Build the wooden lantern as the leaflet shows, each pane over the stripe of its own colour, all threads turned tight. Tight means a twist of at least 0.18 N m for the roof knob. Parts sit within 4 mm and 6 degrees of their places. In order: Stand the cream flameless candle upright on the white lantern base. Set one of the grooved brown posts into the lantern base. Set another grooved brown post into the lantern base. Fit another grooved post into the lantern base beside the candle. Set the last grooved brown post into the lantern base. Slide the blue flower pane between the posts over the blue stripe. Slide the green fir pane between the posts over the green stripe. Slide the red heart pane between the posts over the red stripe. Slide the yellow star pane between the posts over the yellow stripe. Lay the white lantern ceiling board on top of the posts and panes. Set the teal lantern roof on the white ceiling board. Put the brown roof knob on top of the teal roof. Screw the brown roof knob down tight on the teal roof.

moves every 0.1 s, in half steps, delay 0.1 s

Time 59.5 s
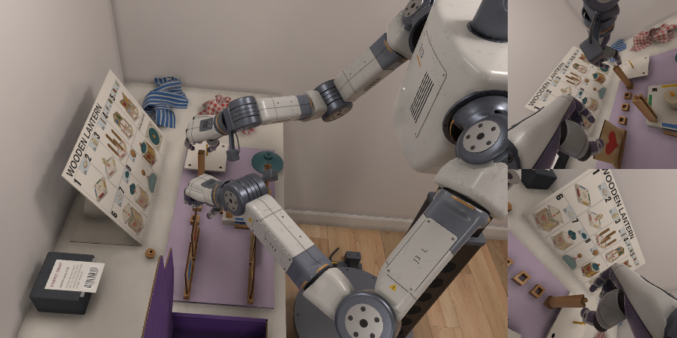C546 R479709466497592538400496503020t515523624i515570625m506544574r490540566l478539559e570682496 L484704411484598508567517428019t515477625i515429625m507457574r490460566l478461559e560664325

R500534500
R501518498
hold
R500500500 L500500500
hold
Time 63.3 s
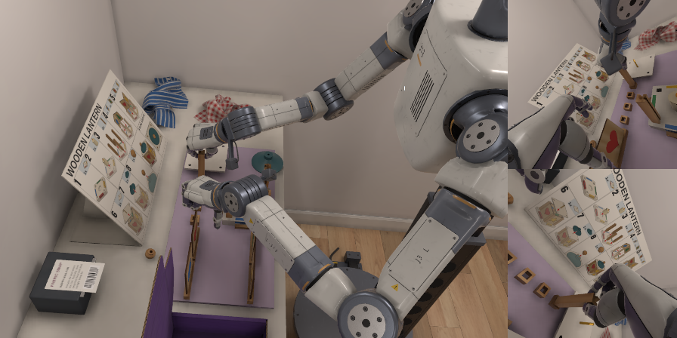C546 R479715467496593538400495503004t515532624i516557625m507544570r490540562l480538555e570682498 L484704410484598508569517429094t515509624i521397625m505404626r490460566l478461559e560665325

hold
Lm500498500
Lt500496501i500502501m500502500
R500486500e491494509 L500500497t500483501i500512501m500512500
R500466500e485490514 L499500494
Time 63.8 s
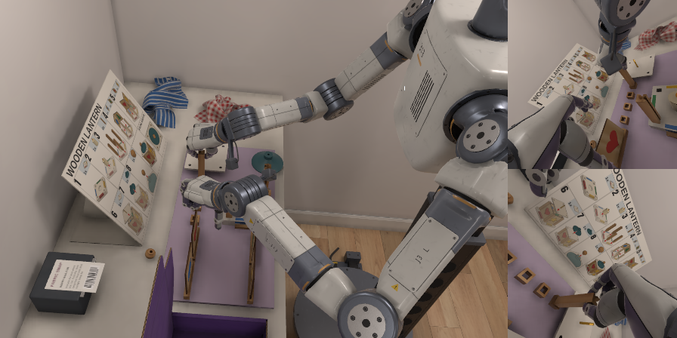C546 R479715467496593538400495503004t515532624i516557625m507544570r490540562l480538555e570682498 L484704410484598508569517429096t516509624i523396625m506396625r490460566l478461559e560665325

R502448501500496500500e484488516 L499500492t499488500i500511500m500512500
R504440498498488499500 L500500493t499487500i500511500m500512500
R511448495498466499500 L500500493t500485500i500512500m500512500
R518462496500440500500 L500500493t500485500i500511500m500512500
R525478496500420500500 L499498494t500489500i500511500m500512500
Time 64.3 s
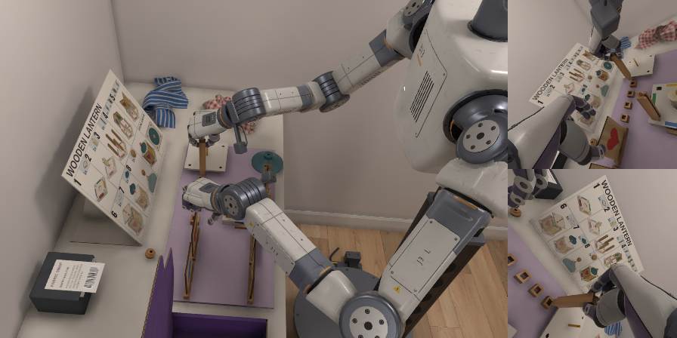C546 R480702466490593536401495487004t515532624i516557625m507544570r490540562l480538555e568679503 L484704408484598508569517429052t515484624i523417626m506417625r490460566l479461559e561664324

R528486495500412500500 Lt500491500i500512500m500512500
R529490494500410500500 L500500500t500498500i500512500m500511500
R529494494500410500500 Lt500498500i500506500m500505500
R526496494498410499500 Li500501500
R525496496498410499500 Lt501492498i500503499m500503499r500500499l500499499
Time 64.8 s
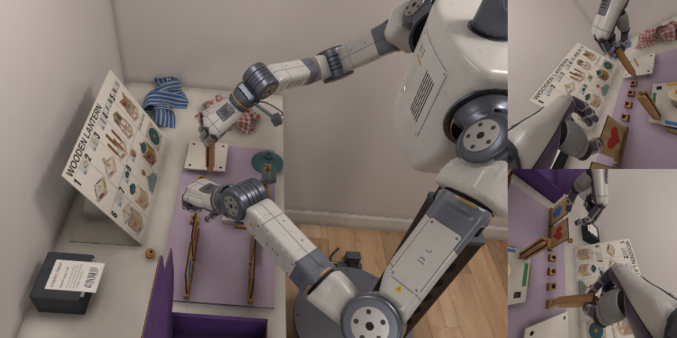C546 R486699464468592521437496422004t515532624i516558625m507544570r490540562l480538555e573671527 L484704408484598508569517429028t515475625i523432626m506432625r490460566l478461559e561664324

R524498497497408498500 Lt500499500i500502500m500501500r500500501l500499500
R522500496497410498500 Lt500496499i500504499m500503499r500500499
R520498497498412499500 Lt500502501i500499500m500500501r500500501l501500501
R521500495498410499500
R519500494498408499500 Lm500499500
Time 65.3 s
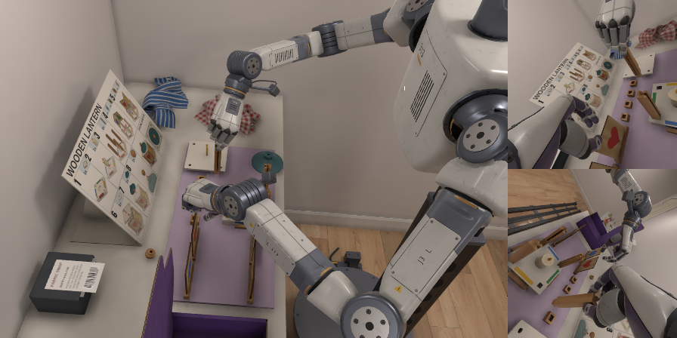C546 R492698462463593492511496401004t515532624i516558625m507544570r490540562l480538555e569657539 L484704408484598508569517429022t515471624i523435625m506434625r490460566l479461559e561664324

R520502492498410499500 Lt500501500
R520502492498408499500
R519504491500408497500
R517506490500408497500e430476440
R517510490501410498500
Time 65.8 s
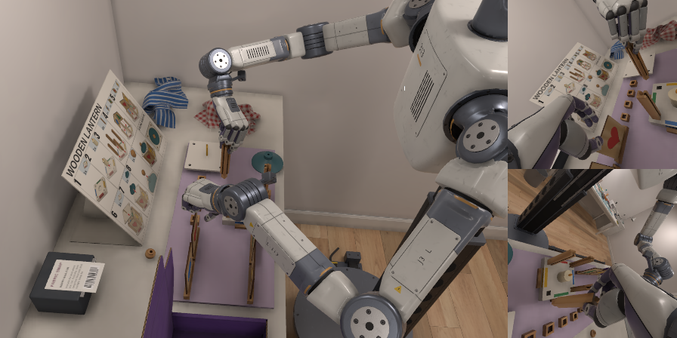C546 R498699459480592467578495438004t515532624i516558625m507544570r490540562l480538555e556654529 L484704408484598508569517429024t515473624i523433625m506434625r490460566l479461560e561664324

R516516492501416498500
R515524493503424500500
R511532495503446500500
R505536496503472500500
R503528500501492498500
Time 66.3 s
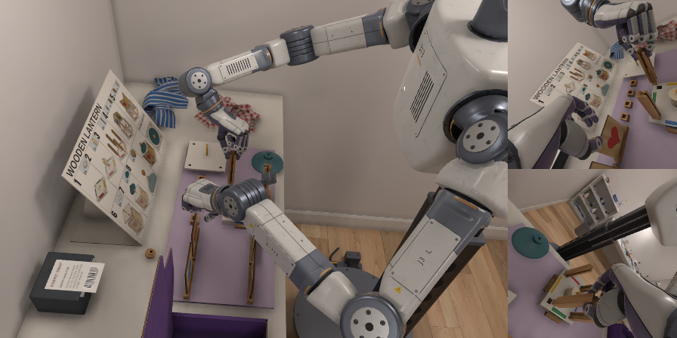C546 R502704457503593462600494494004t515532624i516558625m507544570r490540562l480538555e543650514 L484704408484598508569517429024t515473624i523433625m506434625r490460566l479461560e561664324

R502514501
hold
hold
hold
R500502500
R500506500501504498500
